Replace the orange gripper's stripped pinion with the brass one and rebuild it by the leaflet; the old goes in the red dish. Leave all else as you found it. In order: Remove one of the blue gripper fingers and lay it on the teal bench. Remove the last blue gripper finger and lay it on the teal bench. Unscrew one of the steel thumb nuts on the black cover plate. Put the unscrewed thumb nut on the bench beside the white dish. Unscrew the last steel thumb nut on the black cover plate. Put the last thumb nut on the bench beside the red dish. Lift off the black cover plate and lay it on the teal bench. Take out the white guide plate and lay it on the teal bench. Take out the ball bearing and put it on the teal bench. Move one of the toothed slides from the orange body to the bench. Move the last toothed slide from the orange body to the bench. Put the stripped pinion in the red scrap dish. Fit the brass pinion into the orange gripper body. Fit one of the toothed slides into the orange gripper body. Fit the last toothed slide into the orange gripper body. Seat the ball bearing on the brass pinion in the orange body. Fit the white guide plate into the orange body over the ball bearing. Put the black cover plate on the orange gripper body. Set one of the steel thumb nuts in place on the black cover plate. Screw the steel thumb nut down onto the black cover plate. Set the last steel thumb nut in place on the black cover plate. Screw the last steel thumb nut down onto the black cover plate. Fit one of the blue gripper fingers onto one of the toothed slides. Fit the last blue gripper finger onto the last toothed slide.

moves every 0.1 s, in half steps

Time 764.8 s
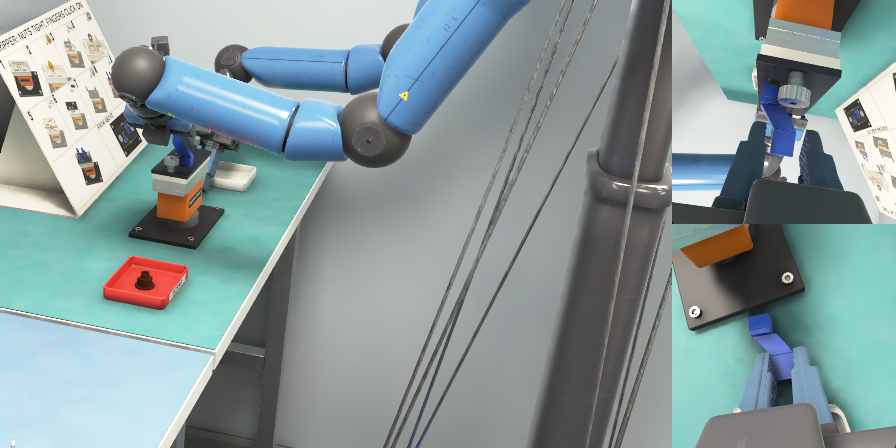C523 R456668664481582446406500534017e541600673 L453631623515562577402500518030e522600563

R501466498 L500492490499500502500
R501448498 L499490484496512519500
R501436498498502499500 L497490481495530543500
R501434498491522484500 L496490478492546558500
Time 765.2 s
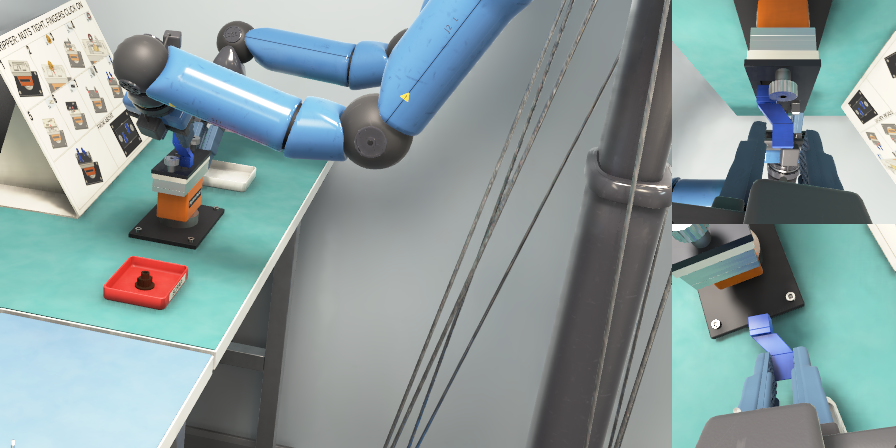C523 R456657663480582446406500535017e544601672 L452630620512566574405485529030e523600562

R501438496481546467500 L494490477488558567500
R499442494475562456500 L493492478485564570500
R499444492472570446500 L496494478485568567500
R499446487470574442500 L496494478483572563500
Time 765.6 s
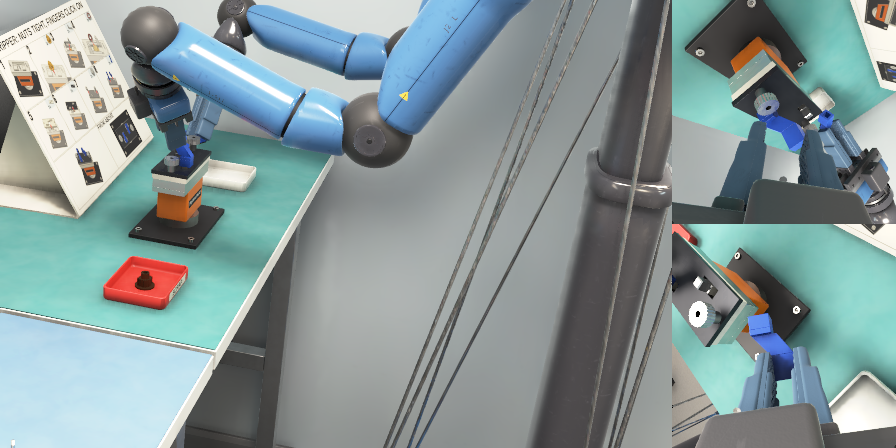C523 R456643662481578440443541571017e543601673 L451628614507580560455449573030e523600563

R500448483471574441500 L496494478481574562500
R499452480470574438500 L496494478479578558500
R500456476471572436500 L496494478478580553500
R499458473471570436500 L494494477476582549500
